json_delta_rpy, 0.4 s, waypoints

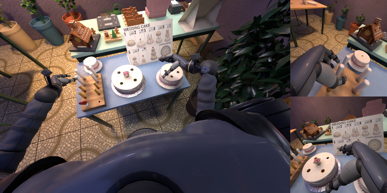R 456 -219 272, 20 76 -62, 98 -16 12, 96, tips 15 -12 123, 21 106 124, 4 106 125, -13 107 122, -28 104 102. L 597 326 195, 58 -50 -64, -65 -76 0, 25, tips 15 -20 124, 15 -75 125, 6 -44 75, -10 -40 66, -21 -39 59. Base. Head -16 64. Camera 109 -17 694, 42 -12 -90, -28 -96 0

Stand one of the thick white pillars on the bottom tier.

{"right": {"position": {"x": 0.1, "y": -0.1, "z": -0.2}}, "left": {"position": {"x": 12.3, "y": 27.2, "z": -15.8}, "rotation": {"roll": 0.0, "pitch": 0.0, "yaw": 0.1}, "grip": 0.25, "thumb": {"thumb_x": -0.2, "thumb_y": 0.3, "thumb_z": 0.0}, "middle": {"middle_x": -0.1, "middle_y": -0.2, "middle_z": -0.6}, "ring": {"ring_x": -0.2, "ring_y": -0.1, "ring_z": 0.0}, "little": {"little_x": -0.4, "little_y": 0.1, "little_z": 0.1}}}
